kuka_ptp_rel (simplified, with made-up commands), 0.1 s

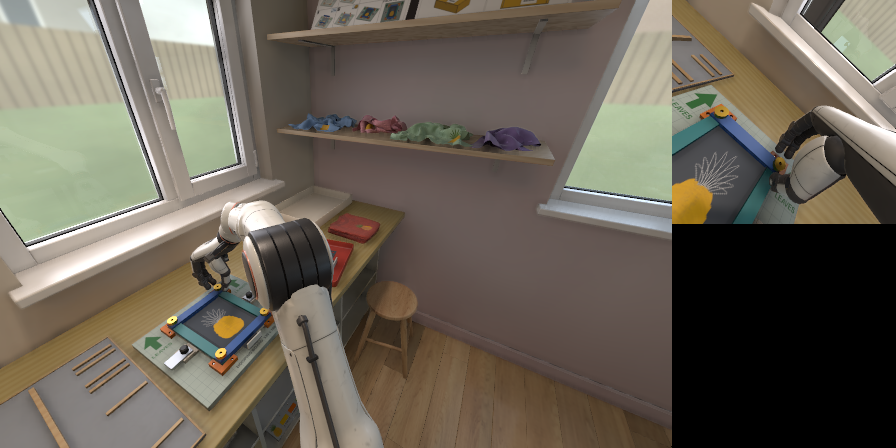R joints 13 26 86 20 50 -73, 743 -56 868, 0 -1 -100, 89 45 -1, 37, tips 21 37 176, 34 95 178, 9 95 178, -14 57 94, -30 55 84. Torso joints 359. Base. Camera 9 94 1452, 64 -59 -49, -68 -73 0

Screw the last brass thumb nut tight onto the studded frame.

PTP_REL {A1 0.76, A2 2.94, A3 -4.48, A4 -1.12, A5 7.64, A6 -9.56}
GRIP(36.6)
